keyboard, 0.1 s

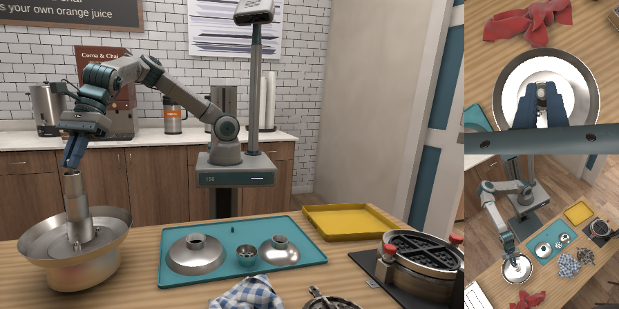R -368 167 548, -16 84 -52, -96 0 28, 9. Camera 1254, 0 25 97, 100 -1 0

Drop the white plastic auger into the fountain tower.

> x9
